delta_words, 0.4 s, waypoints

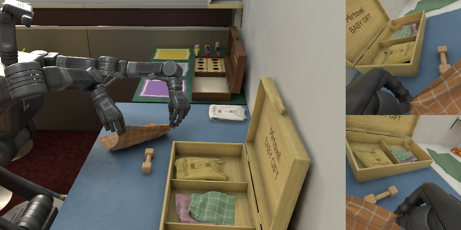R -200 637 1074, 20 98 9, 53 -3 -85, 0, tips 15 40 125, 25 48 125, 6 46 125, -10 43 56, -22 42 51. L -9 675 1199, -20 97 -14, -48 2 88, 0, tips 13 -38 125, 24 -49 125, 7 -51 126, -10 -43 56, -22 -42 51. Base. Camera 1561, -1 47 88, 100 1 0

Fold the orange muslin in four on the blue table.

R left 12 down 4 away 17 tipnear 1 tipright 1 open 1t505534483i493484492m498486490r500500500l501499501 L left 10 down 7 away 12 tipnear 1 tipright 1t504481493i498507497m499508496r500500500l500500500 B500500500
